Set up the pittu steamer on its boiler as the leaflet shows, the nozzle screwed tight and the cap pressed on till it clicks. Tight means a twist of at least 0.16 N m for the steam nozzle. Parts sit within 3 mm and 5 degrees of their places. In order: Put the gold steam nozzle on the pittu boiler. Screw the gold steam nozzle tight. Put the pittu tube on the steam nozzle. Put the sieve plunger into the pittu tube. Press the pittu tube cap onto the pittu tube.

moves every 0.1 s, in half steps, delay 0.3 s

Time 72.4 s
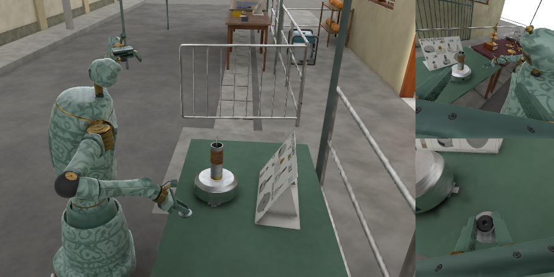C528 R476742554573566520527500404027e375685511 L394632717549524416414502450110e334681782

R538416563
R538418563
R539420565
R538422566
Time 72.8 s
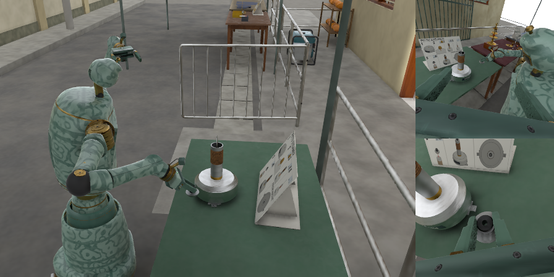C528 R483724566572566521527500404027e387683511 L394632717549524416414502450110e334681782

R539424568
R540424570
R538424571
R538426571e584458550
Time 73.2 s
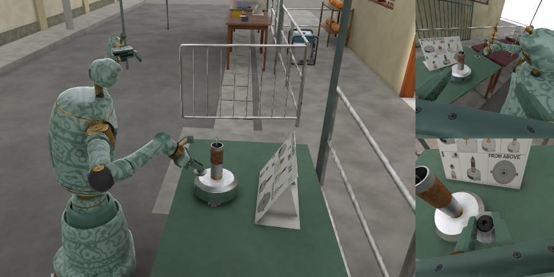C528 R491707580572566521527500404027e405679514 L394632717549524416414502450110e334681782

R538426575e581452559
R538432575e573450561
R535440574e564458564
R530454564
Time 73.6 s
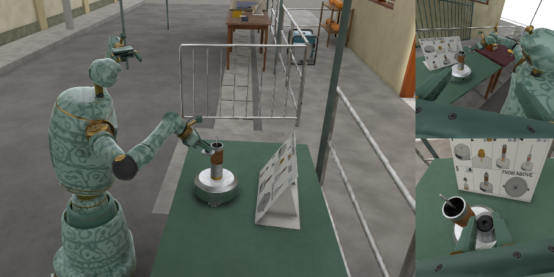C528 R500691595572566521528501404027e425672523 L394632717549524416414502449110e334680782

R518480547502502499500
R510496527
R504500512
hold
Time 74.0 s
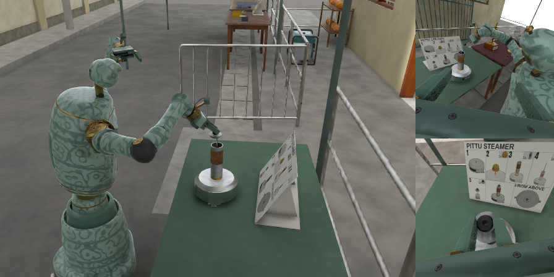C528 R507679610572566521528501404027e438663536 L394632717549524416414502450110e333681782

hold
hold
hold
R500512500
R498522501
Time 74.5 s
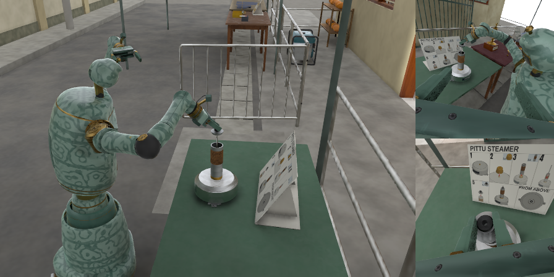C528 R509679614572566521527502404027e441662539 L394632717549524416414502450110e333681782

R498526501
R499526498
R499532498
R499538498
R498538501
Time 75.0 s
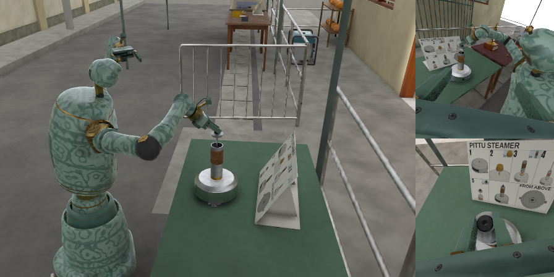C528 R509683614572566521527501404027e441664539 L394632717549524416414502450110e333681782

R498532501500498500500
R499518498
hold
hold
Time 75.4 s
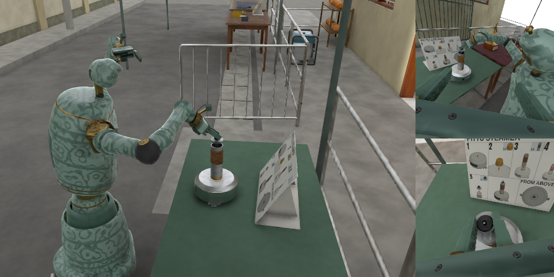C528 R509690614572566521527501404027e441667538 L394632717549524416414502450110e333681782

hold
R498504501
R498510501
R498512501
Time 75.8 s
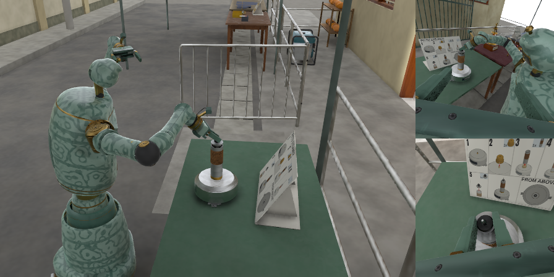C528 R509693614572566522528501404027e441668537 L394632717549524416414502450110e333681782

R499510498
R499506498
hold
hold
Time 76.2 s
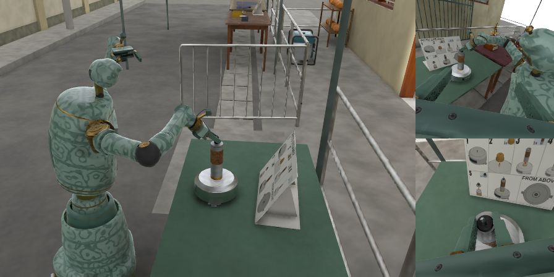C528 R509695614572566522528501404027e441669537 L394632717549524416414502450110e333681782

hold
R498506501
R498516501
R498522501
R500528500
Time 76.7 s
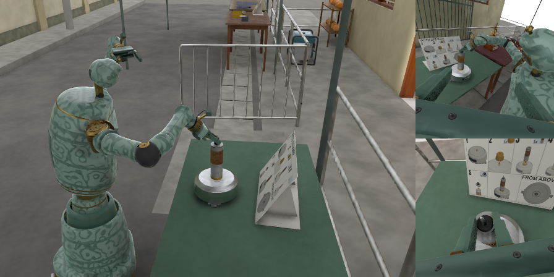C528 R509696614572566522527501404027e441670537 L394632717549524416414502450110e333681782

R500528500
hold
hold
R498510501
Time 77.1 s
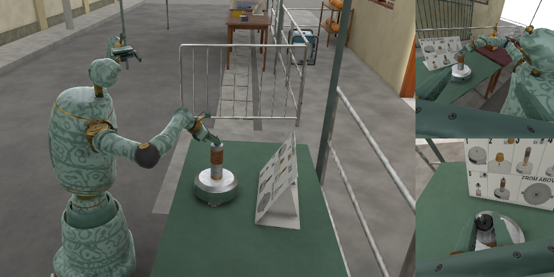C528 R509697614574564522527501404027e441671537 L393632717549524416414502450110e334681782

R498500501
R500490500
R498482501
R497482499
hold
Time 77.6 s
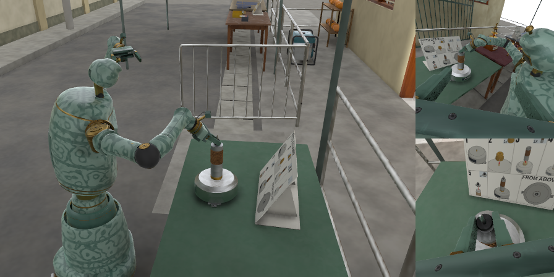C528 R509697614573565521527501404027e441670537 L394632717549524416414502450110e334681782

hold
hold
R498502501
R498506501
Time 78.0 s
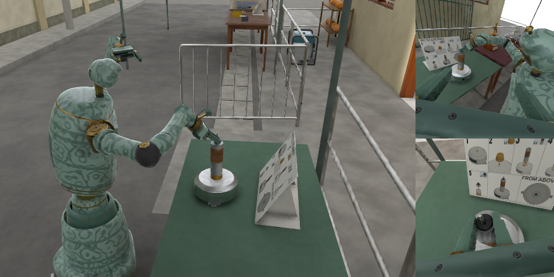C528 R509695614572566521528501404027e441670537 L394632717549524416414502450110e333680782

R498510501e497494499
R499510498500500500540e497494499
R497504499500500500540e499500498
R497504499500500500536
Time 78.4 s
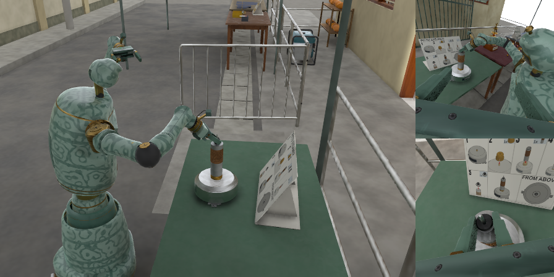C528 R509696614572566521527501404027e441670537 L394632717549524416414502450110e333680782

hold
R497494499
R486480496
R473462492
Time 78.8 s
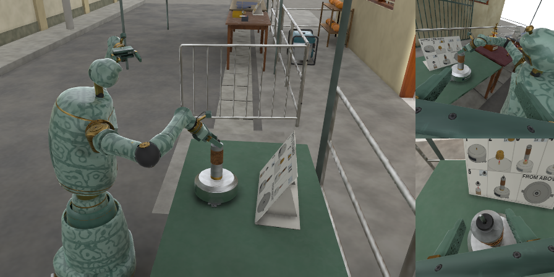C528 R509697614572566521527501404071e441670537 L394632717549524416414502450110e334681782

R457438487
R446422484
R443418483
R446424484
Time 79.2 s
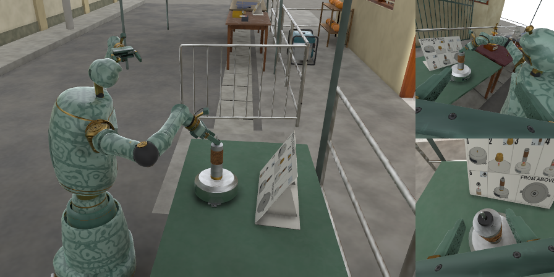C528 R505692613572566521528501404071e439668536 L394632717549524416414502450110e334681782

R458440486
R470458491
R486478496
R495492498
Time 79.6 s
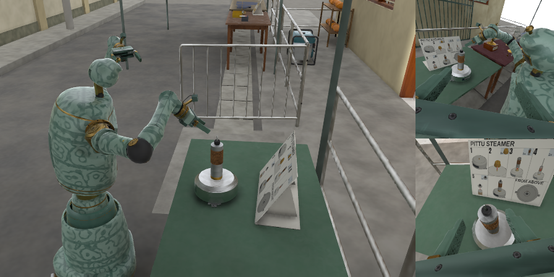C528 R493675610572565522528501404071e435663533 L394632717549524416414502450110e334681782

hold
hold
hold
hold
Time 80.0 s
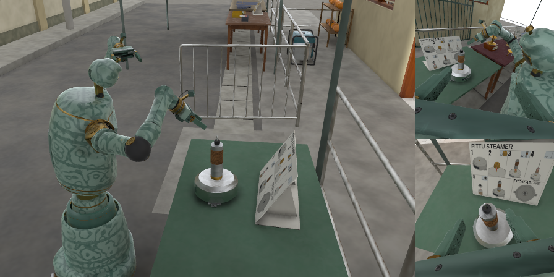C528 R491671609572566522528501404071e433661532 L394632717549524416414502450110e334681782

hold
hold
hold
hold
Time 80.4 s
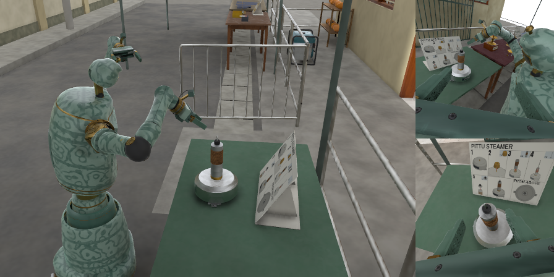C528 R491671609572566522528501404071e433661532 L394632717549524416414502450110e334681782

hold
hold
hold
hold
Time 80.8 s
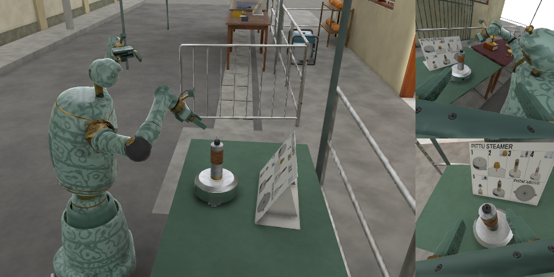C528 R491671609572566522528501404071e433661532 L394632717549524416414502450110e334681782

done
